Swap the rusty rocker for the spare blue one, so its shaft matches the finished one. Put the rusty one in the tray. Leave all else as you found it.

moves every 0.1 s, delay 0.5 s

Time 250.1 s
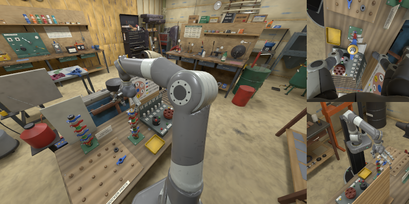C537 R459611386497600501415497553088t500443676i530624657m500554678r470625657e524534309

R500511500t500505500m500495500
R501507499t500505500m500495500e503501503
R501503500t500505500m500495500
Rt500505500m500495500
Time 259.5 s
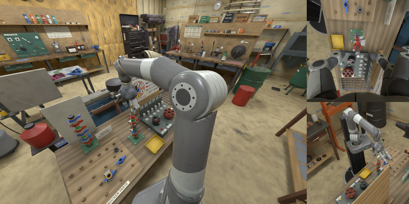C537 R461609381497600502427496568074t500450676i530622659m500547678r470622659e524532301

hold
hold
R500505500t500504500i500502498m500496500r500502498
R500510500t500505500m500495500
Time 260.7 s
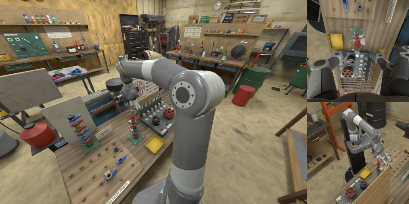C537 R462614383497600502427496568063t500455676i530621660m500542678r470621660e524533304

R500512500t500505500m500495500
R500510500t500505500m500495500
R500507499t500505500m500495500
R500505500t500505500m500495500
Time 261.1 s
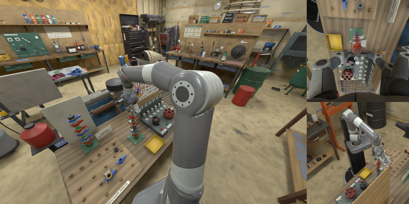C537 R462622383497600502427496568051t500461676i530621660m500535678r470621660e525533306

R500502500t500505500m500495500
Rt500505500m500496500
Rt500505500m500495500
Rt500499500m500496500
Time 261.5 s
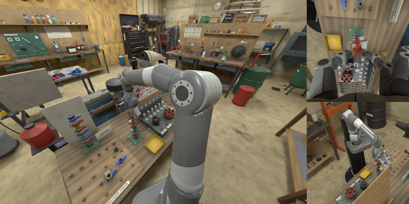C537 R462626383497600502427496568041t500466676i530621660m500530678r470621660e525534307

Rt500501500m500499500
Rt500503499i500503497m500496499r500503497
Rt500508498i500499500m500492497r500499500
Rt500509497i500495504m500489496r500495504
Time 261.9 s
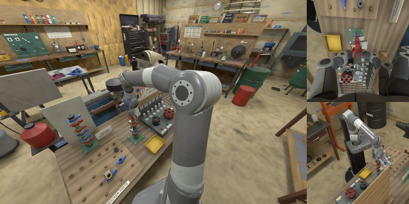C537 R462627383497600502427496568031t500471676i530621660m500525678r470621660e525534307

Ri500493505r500493505
Rt500508498i500494504m500489497r500494504
R500497500i500496503r500496502
R500494500
R500488500i500502499r500503498
R500481500
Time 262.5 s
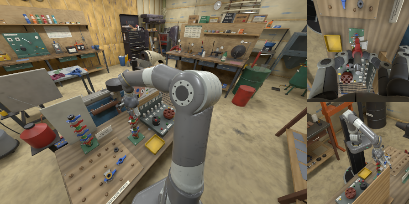C537 R462627383497600502427496568027t500472676i530615665m500523678r470615665e525534307

R500472500
R500465500
R500461500e500498496
R500461499
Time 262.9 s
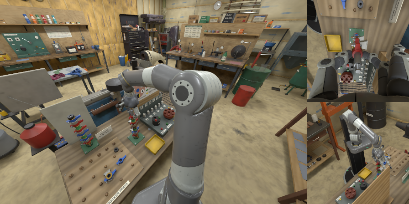C537 R462626383497600503427496568027t500472676i530607671m500523678r470604673e525534307

R498466495i500499500m500489496r500502498
R492473487
R484485476
R479497466i500495503
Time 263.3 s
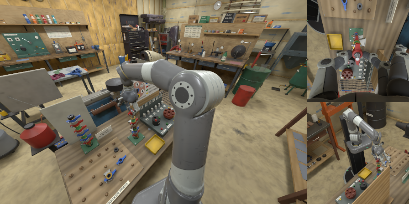C537 R462615383497600503427496568027t500472676i530608670m500523678r470605672e524532303

R476508460i500493504
R475515459
R475521461
R477525463i500497501
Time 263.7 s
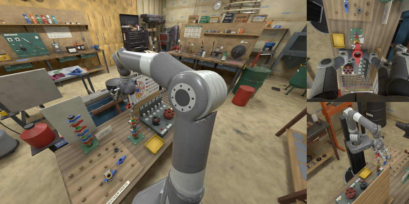C537 R460600380497600503427496568027t500472676i530607671m500523678r470603673e523531300

R478529464
R479532466
R480534468i500497501
R481535469
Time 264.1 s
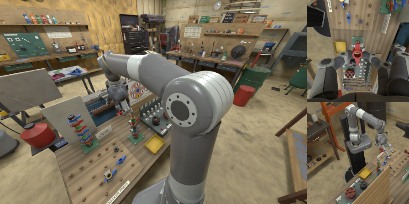C537 R448604361497600503427496568027t500472676i530601674m500523678r470602674e518528286

R482536469
R482536470e499503520
R481536470e497505526
R481536471
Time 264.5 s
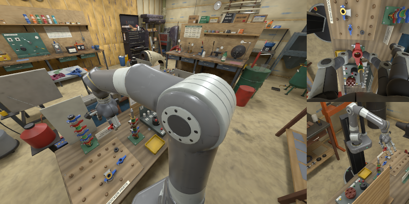C537 R440616347498600503427496568027t500472676i530598675m500523678r470601674e516528283

R481536469
R481536469
R481536470
R481536470
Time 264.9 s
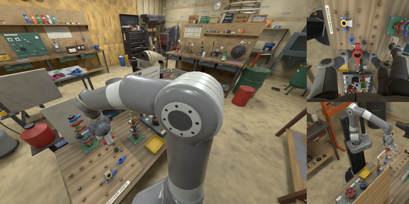C537 R431632333498600503427497568027t500472676i530596676m500523678r470601674e515529289

R481536470
R482536470
R482535471
R483532473
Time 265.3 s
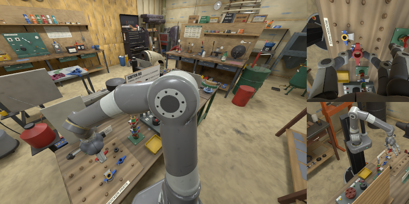C537 R423649320498600503427497568027t500472676i530596676m500523678r470601674e510532301

R487523480e475514508
R493513488e486509505
R497507495
R498503497
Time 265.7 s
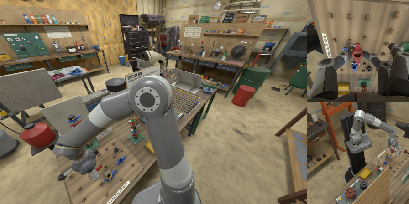C537 R414665306498600502427497568027t500472676i530596676m500523678r470601674e496539309

R499501498500500500500
hold
R500500500
hold
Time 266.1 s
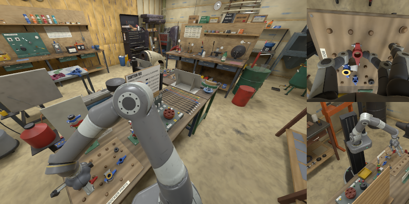C537 R409676297498600503427496568027t500472676i530596676m500523678r470601674e485545313

hold
hold
R501506500
R501513501
R500517501
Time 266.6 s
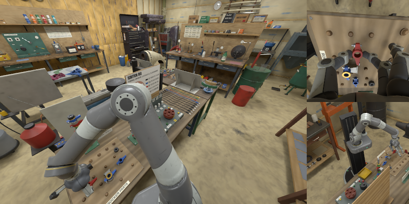C537 R408678296497600503427496568027t500472676i530596676m500523678r470601674e483545313

R500516501
R500512500
R500507500
R500503500
hold
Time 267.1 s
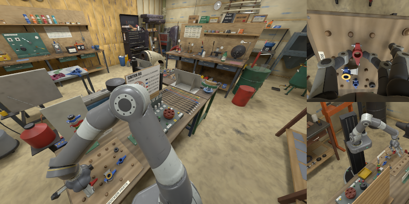C537 R408681296497600503427496568027t500472676i530596676m500523678r470601674e482547314

hold
R500502500500500500500t500504499m500494498r500503498
Rt500501500m500499500r500501500
Rt500498500m500501500
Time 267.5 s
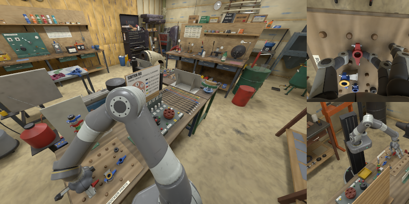C537 R408686296497600503427496568027t500473676i530596676m500523678r470601674e478549315

Rt500497500m500502500
Rt500495500m500503500
R501500500t500490500i500508496m500509499r500507496
R501490500t500479501i500518490m500517500r500513491
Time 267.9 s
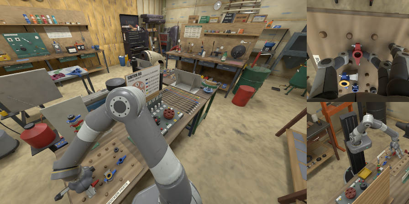C537 R408686296498600502427497568027t500473676i530596676m500523678r470601674e478549315

R502478501t500469500i500520488m500523500r500511492
R505471509502500499500t500477500i500518488m500522500r500510493
R510471519503499497500t500487500i500513490r500512491
R516475530504498496500i500509493r500511491
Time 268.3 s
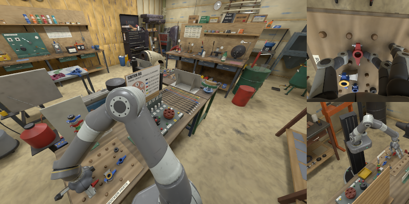C537 R408686296498600502427497568031t500472675i530596676m500526678r470602674e478549315

R522481540506497494500
R525484544507497493500e517492497
R525484544507497493500t500501500i500501499r500504496e516493497
R525484544507497493500r500504496
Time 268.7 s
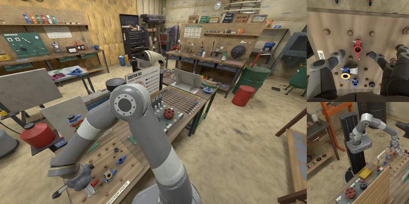C537 R409678298498600504427496568077t500447676i530615665m500547678r470613666e483545313

R525484543508497494500r500504496
R524484544508497494500r500503497
R525484544508497494500
R525484544508497494500
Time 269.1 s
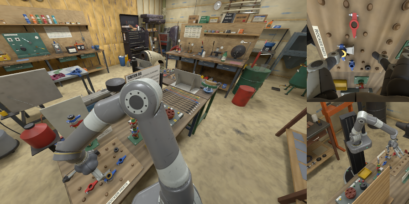C537 R420668317506599513424497564088t500443676i530624657m500554678r470621660e495539309

R525484543508497493500r500503497
R524484544508497494500
R524485544508497494500
R524484542508497495500r500503497
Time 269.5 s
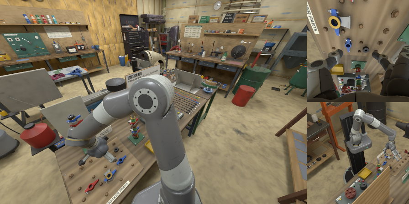C537 R429661334513597523421497561088t500443676i530623658m500554678r470621660e499537307

R522485539508497495500
R517489530506497496500r500503497
R510494518504498498500r500506495
R505497510503500499500
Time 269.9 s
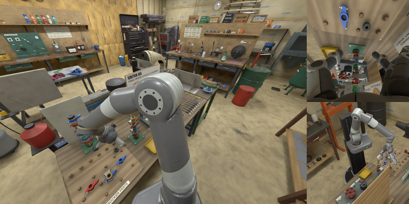C537 R441654354520592534418497556088t500443676i530623658m500554678r470620661e503534304

R503498505502500499500
hold
R501500501
hold
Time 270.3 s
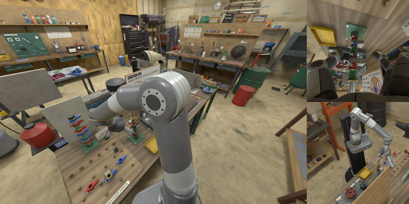C537 R450648371525587544415498552088t500443676i530623658m500554678r470618663e506533302

hold
hold
R503499504t500504500m500496500
R507499510t500505500m500495500e504501505
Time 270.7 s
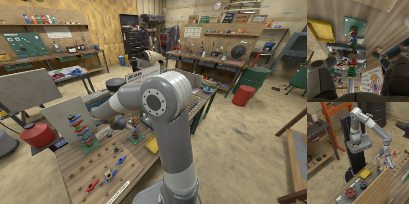C537 R452647374525585546414497552088t500443676i530623658m500554678r470624658e506533302

R509500514m500495500
R510501515t500505500m500495500
R509500514t500505500m500495500
R508499513t500505500m500495500
R507499511t500505500m500495500
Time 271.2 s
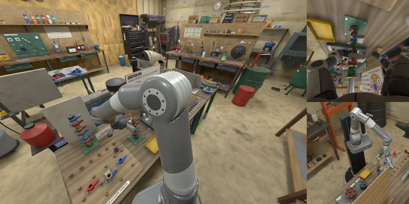C537 R453647375525585546414497552085t500445676i530623658m500553678r470624657e506533302

R504500507t500505500m500495500
R502500503500499500500t500505500m500495500
Rt500505500m500495500
Rt500505500m500495500
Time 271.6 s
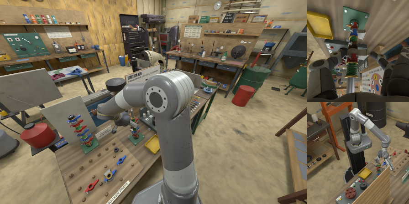C537 R457647382525585546415497552074t500450676i530623658m500547678r470624657e508534304

Rt500505500m500495500
Rt500501500m500499500
Rt500506499i500499500m500491499r500499501
Rt500511498i500496503m500483496r500495504
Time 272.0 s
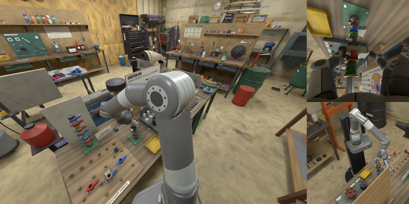C537 R459647384525585546414498551063t500455676i530623658m500542678r470624657e509534305

Rt500514497i500493506m500478495r500491508
Rt500514497i500493505
Rt500516497i500494504m500478495r500492506
R500497500i500495503r500492506
R500494500t500515497i500492505r500492506
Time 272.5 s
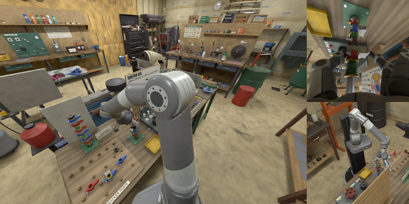C537 R459647384525585546414497551058t500457676i530621660m500539678r470624658e509534305

R500487500i500492505r500492505
R500479500i500492505r500496502
R500468499
R500461499i500496502r500497502
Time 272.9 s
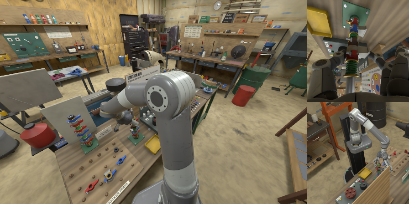C537 R459647384525585546414498551056t500458676i530611668m500538678r470614666e509534305

R499458500r500494503
R500458500
R500458500i500498501r500497501
R500457500i500498501r500496502
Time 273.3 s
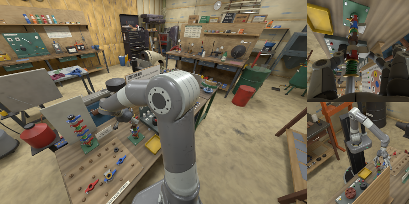C537 R459640384525585546414497551056t500459676i530603673m500538678r470606671e510533302

R500458500
R499460500m500478494r500495502
R497469497500501499500
R495479494500502499500
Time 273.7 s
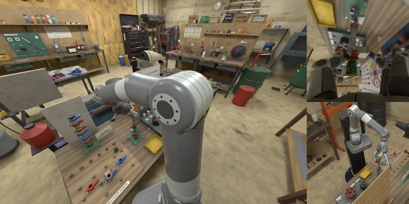C537 R459619384525585547414497551056t500459676i530600675m500538678r470600674e513530291

R489494488500503500500
R483506482500504500500
R477517474500505499500
R473523469500506499500
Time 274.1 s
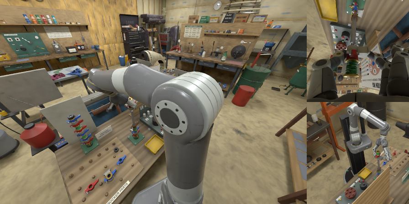C537 R458604384525585546414497551056t500459676i530598675m500538678r470596676e513529287

R471526467500506500500
R471526467500507500500
R471527466500507500500e482509523
R470528467500507500500
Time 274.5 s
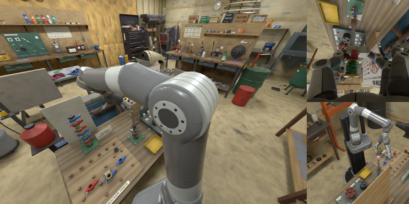C537 R453603378527585545417497555056t500459676i530598675m500538678r470595676e512529288

R472529469499507500500
R473531470499506500500
R474534471499506500500
R475536472499507501500
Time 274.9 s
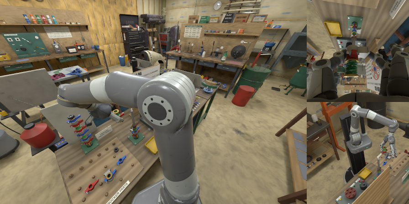C537 R440615363532585542423497564056t500459676i530598675m500538678r470595676e506531294

R477538473499507501500
R478538475500506500500
R479540477500506500500
R480542478499507501500e469527515
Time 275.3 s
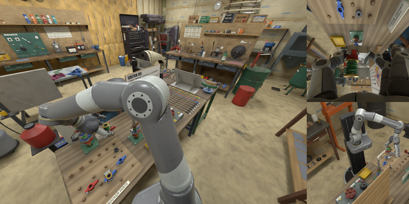C537 R427629349537585539430498571056t500459676i530598675m500538678r470595676e495537304

R482543479499507501500e470529514
R483543480500506501500e470529509
R483540481500506501500e472528506
R485535483499505501500e476525504
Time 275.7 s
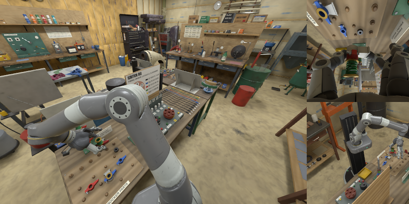C537 R417646337541584535438498579056t500459676i530598675m500538678r470595676e481546311

R490524489499503501500e483518503
R495514493500502501500
R498507496
R499503498
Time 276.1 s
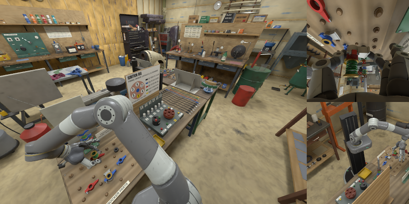C537 R409666328544585530447498585056t500459676i530598675m500538678r470595676e466558316

R499500499499500500500
R499499499
hold
R500499500
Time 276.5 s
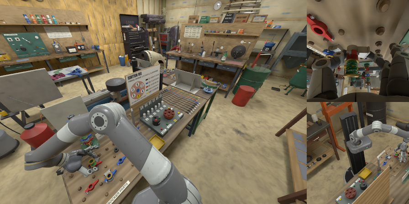C537 R405676324545585528451498587056t500459676i530598675m500538678r470595676e458567317

hold
hold
R500499500501501500500i500509495r500509496
hold
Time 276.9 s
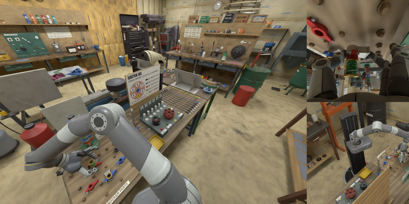C537 R404677323545585527452498587056t500459676i530598675m500538678r470595676e457568317

R500499500500500500500r500509495
Ri500508495r500508495
Ri500508495r500508495
Ri500508494r500508495
Ri500508494r500508495
Ri500507495r500508494
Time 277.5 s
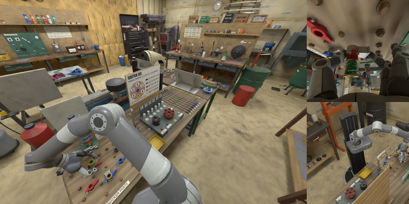C537 R404677323546585527452497588056t500459676i530605672m500538678r470602673e457568317

hold
hold
R501506500
R501514500
